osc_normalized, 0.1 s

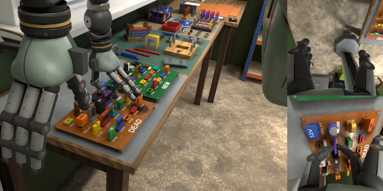R 515 -121 37, -14 0 -99, -99 3 14, 0, tips 0 -10 145, 23 99 132, 0 7 147, -23 102 129. L 399 270 216, 0 0 -100, 0 -100 0, 126, tips 0 76 145, 23 -74 147, 0 -74 147, -23 -74 147. Base. Camera 179 535 471, 27 -82 -51, -93 -36 8

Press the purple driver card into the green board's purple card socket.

[0.000, 0.000, 0.000, 0.000, 0.000, 0.000, 1.00, 0.000, 0.010, -0.009, 0.000, -0.017, 0.010, 0.000, -0.013, -0.017, 0.000, 0.000, 0.000, 0.000, 0.000, 0.000, 0.000, 0.000, 0.000, -1.00, 0.000, 0.000, 0.000, 0.000, 0.000, 0.000, 0.000, 0.000, 0.000, 0.000, 0.000, 0.000, 0.000, 0.000, 0.000]
